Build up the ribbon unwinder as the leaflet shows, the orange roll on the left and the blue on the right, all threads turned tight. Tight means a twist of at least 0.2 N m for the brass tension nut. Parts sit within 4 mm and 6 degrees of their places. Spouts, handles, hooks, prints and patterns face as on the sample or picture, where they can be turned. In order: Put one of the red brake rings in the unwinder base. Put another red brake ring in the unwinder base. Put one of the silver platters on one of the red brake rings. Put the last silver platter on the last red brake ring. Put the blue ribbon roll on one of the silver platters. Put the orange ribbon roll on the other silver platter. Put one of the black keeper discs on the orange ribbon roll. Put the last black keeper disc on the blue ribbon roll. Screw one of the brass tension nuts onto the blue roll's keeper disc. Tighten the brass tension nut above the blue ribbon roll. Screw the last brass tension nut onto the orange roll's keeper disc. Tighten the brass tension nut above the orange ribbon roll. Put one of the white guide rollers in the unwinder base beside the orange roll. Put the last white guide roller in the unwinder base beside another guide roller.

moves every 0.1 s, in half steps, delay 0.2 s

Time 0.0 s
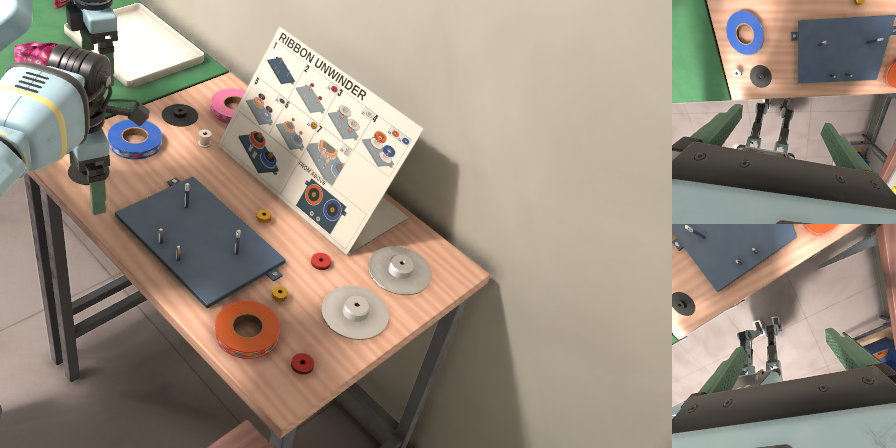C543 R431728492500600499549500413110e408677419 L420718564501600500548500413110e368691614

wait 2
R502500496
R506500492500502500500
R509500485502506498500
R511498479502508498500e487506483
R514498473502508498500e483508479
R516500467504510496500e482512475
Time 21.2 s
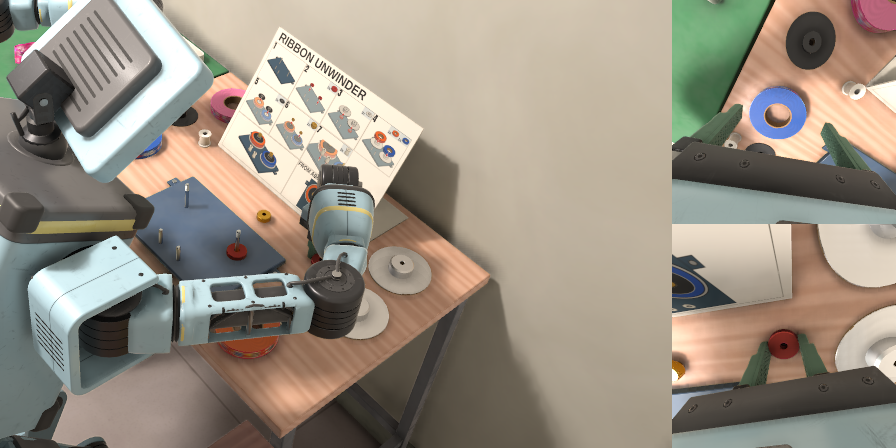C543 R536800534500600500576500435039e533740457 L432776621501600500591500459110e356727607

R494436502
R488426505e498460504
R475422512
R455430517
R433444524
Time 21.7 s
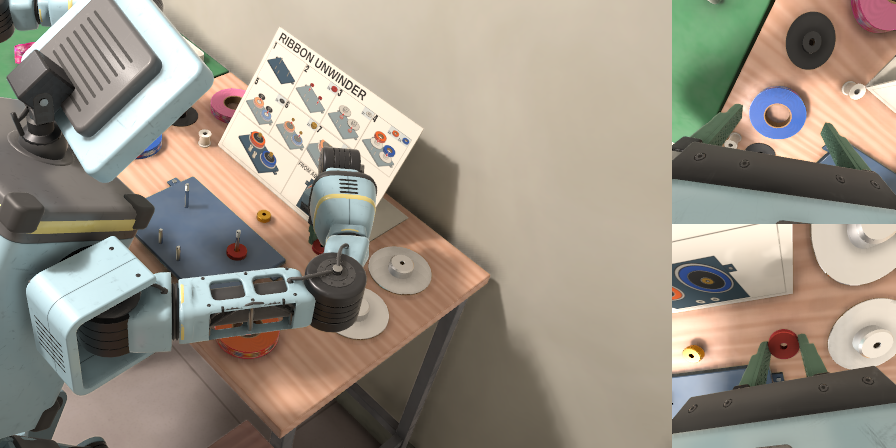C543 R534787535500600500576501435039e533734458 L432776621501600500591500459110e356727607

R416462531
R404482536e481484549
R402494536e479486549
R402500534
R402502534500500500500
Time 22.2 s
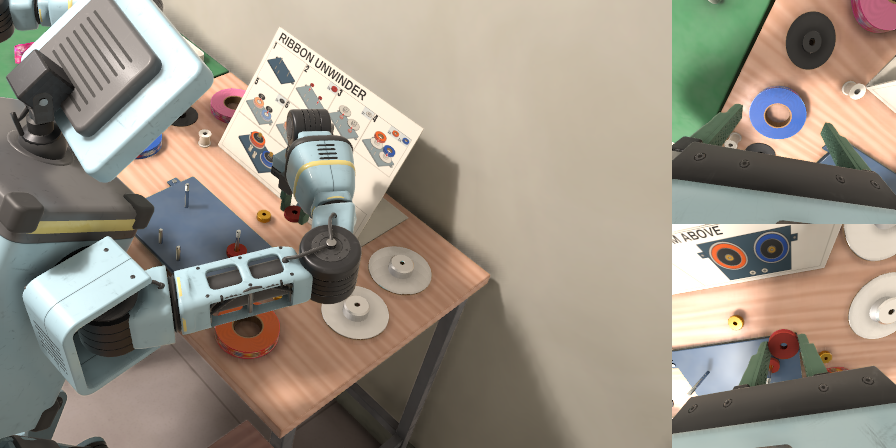C543 R516775541500600500576500435039e529727466 L432776621501600500591500459110e356726607

R402500536
R400500536
R400500536e459492559
R402502536e452490563
R406502534
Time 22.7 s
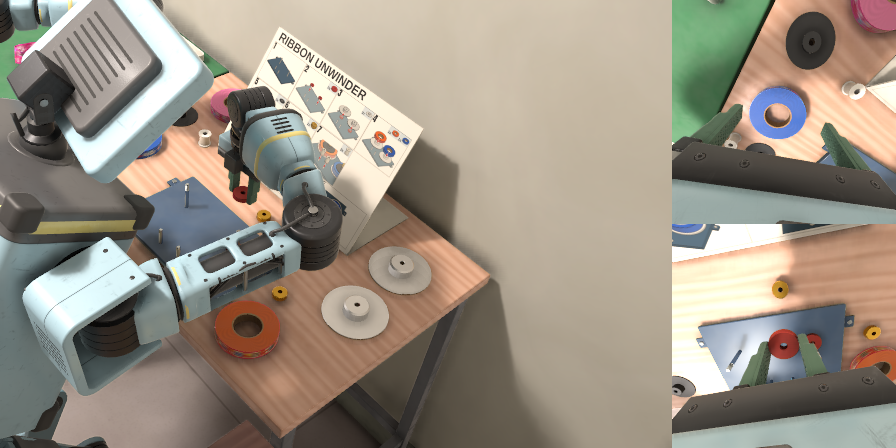C543 R489775551501600500576499435039e521726482 L432776621501600501591500459110e356727607

R412504531
R433510524
R457512517
R480508507
R494504500
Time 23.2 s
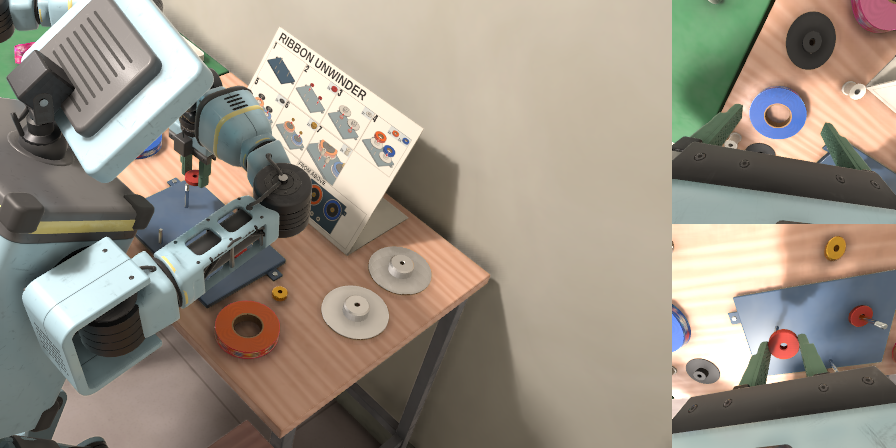C543 R466776560501600499576499435039e509725496 L432776621501600500591500459110e356727607

hold
R500500500
hold
R500508500500498500500
R500516500
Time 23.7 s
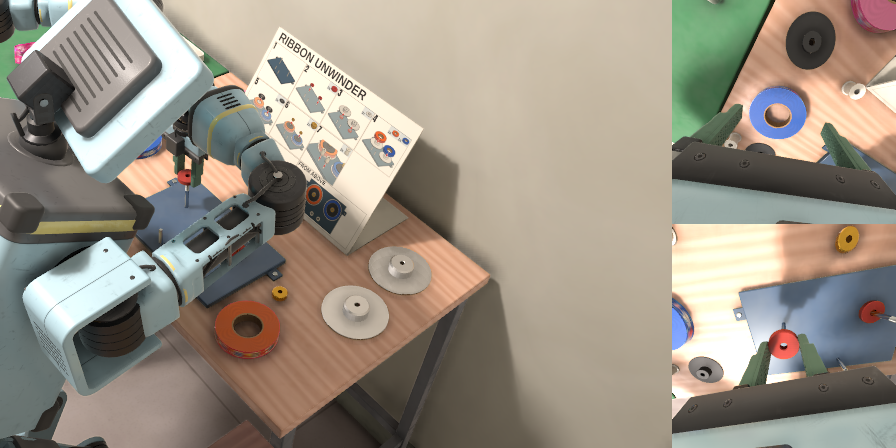C543 R463777560500600500576499435039e508726498 L432776621501600500591500459110e356727607

R502518500
R500516500
R500518500
R500524500
R500534500
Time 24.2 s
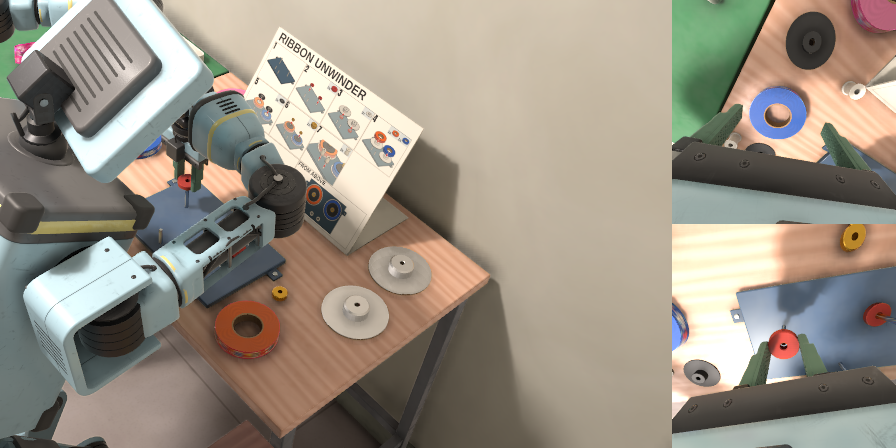C543 R463781560501600500577499436039e508728498 L432776621501600500591500459110e356727607

R500542500e500516502
R500544500e500518502
R500544500e500520500
R500540500
R500532502
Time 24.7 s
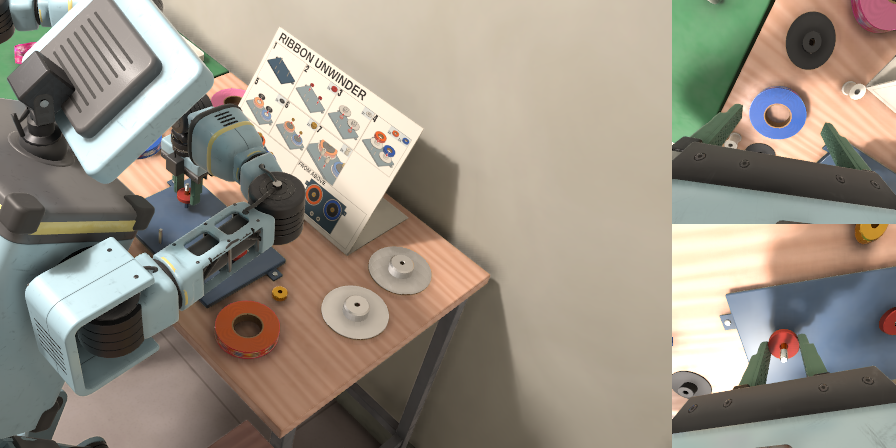C543 R463791560500600499577499436039e508733498 L432776621501600500591500459110e356727607

R500522500
hold
hold
hold
R500500500500500500514
hold
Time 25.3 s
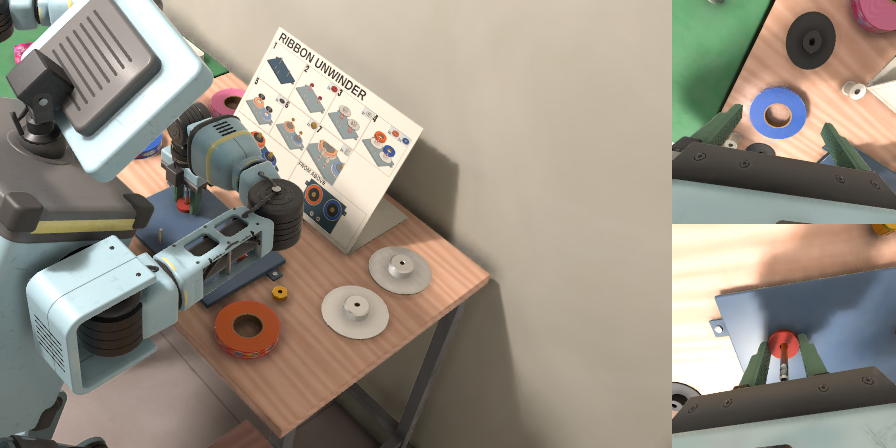C543 R463797561500600500577500436039e508736498 L432776621501600500591500459110e356726607

hold
hold
R500496500
R500480500
R500458500
R502434500
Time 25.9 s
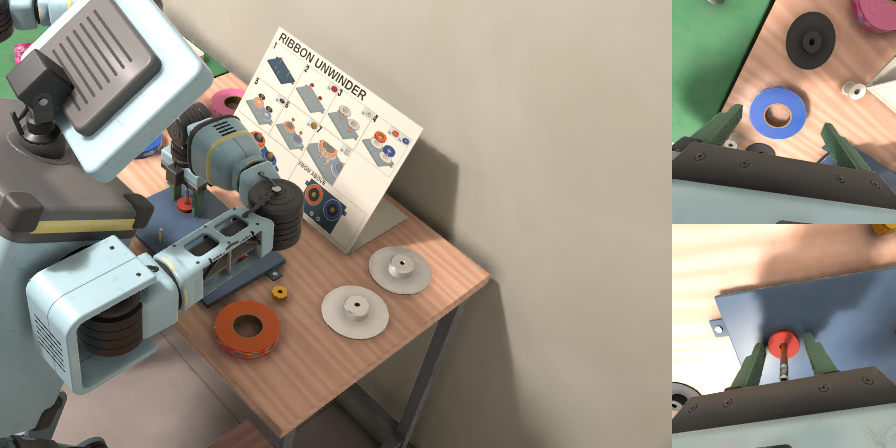C543 R463797561500600500577500436053e508736498 L432776621501600500591500459110e356726607

R504420500500500500519
R522422495e509456487
R543438487500502498500e522460473
R573464480502504498500
R596488472504504498500
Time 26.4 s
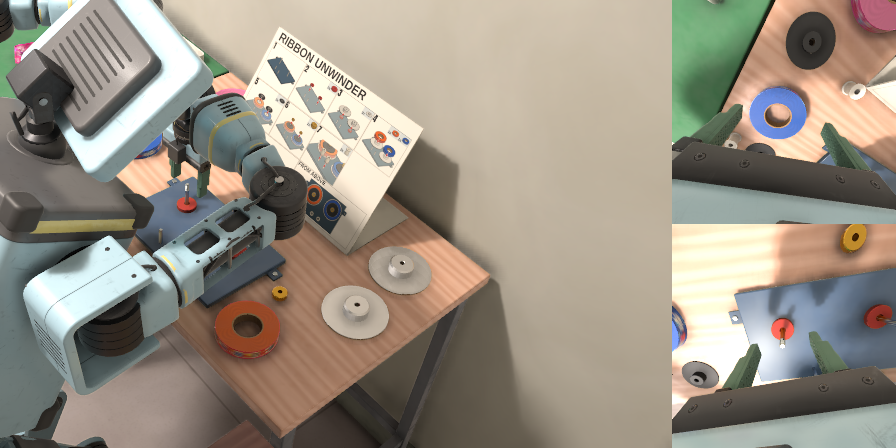C543 R465780560501600500577500436072e509728497 L432776621501600500591500459110e356727607

R608502469502504498500
R608502469502504498500
R606500469502504498500e542496435
R606500467502504496500
R606498467504504496500
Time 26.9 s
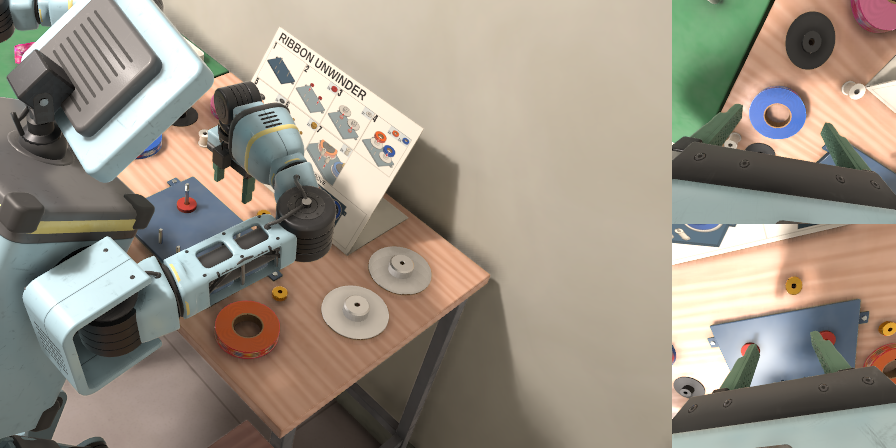C543 R490775553502600502574500433072e521726482 L432776621501600500591500459110e356727607

R606500469504504498500
R606502469502504498500
R606500469502504496500
R606500469502504496500e515500455
R606500467502504496500e513500457
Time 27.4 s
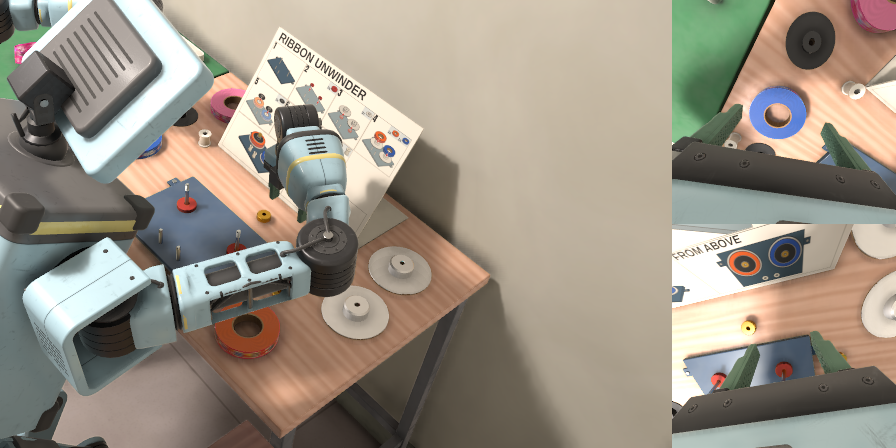C543 R518775544504600505572500430072e529727466 L432776621501600501591500459110e356727607

R606500469502504496500e510502463
R604502470502504498500e506502474
R607494475504504498500
R607504477502506496500
R607506487502506496500
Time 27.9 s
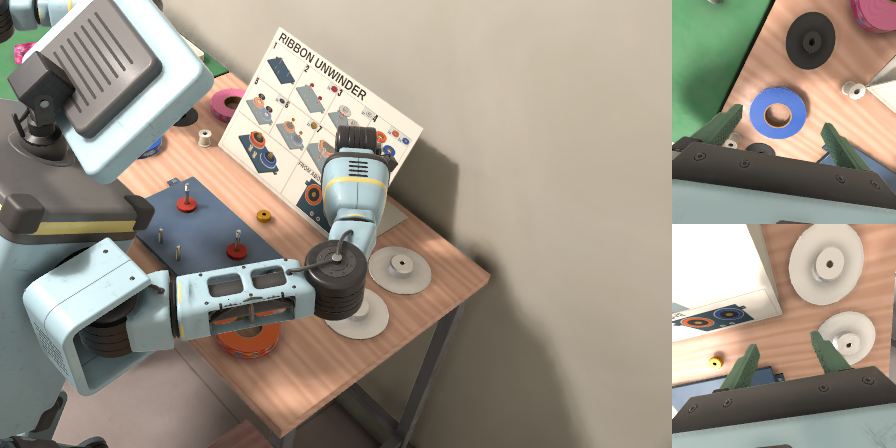C543 R547775536507599507569500428072e533728456 L432775621501600501591500459110e356726607

R602508500504504496500
R579540509
R551570513502502498500
R529572512
R515550509
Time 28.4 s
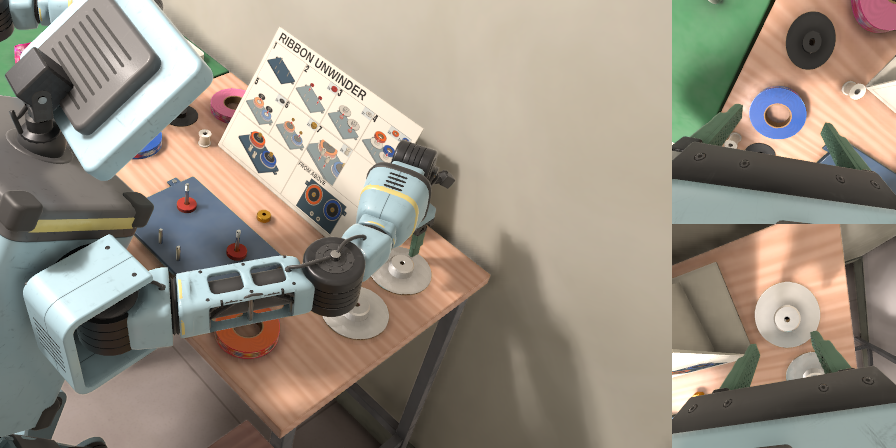C543 R573778534509599509566501425072e531731461 L432776621501600501591500459110e356726607

R506524504
R500508502500500498500
hold
R500500500
R500502500
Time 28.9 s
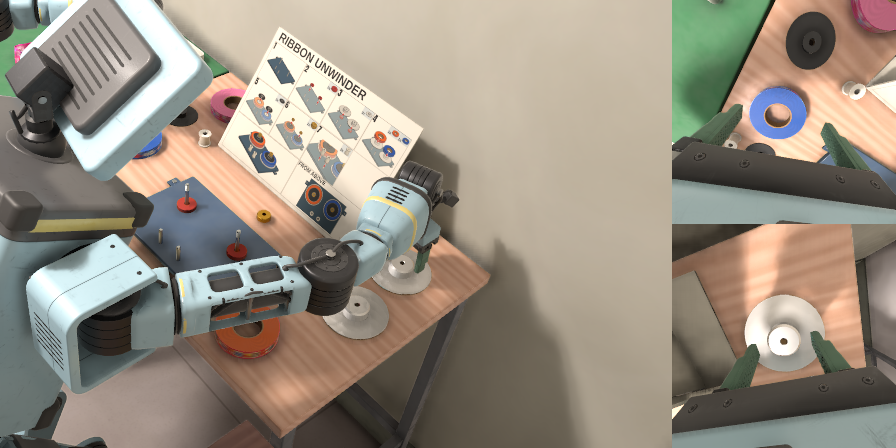C543 R578790536510599510566501425072e530736466 L432776621501600501591500459110e356726607

R500514500
R498530500500498500500
R498536500
R500532500
R500520500
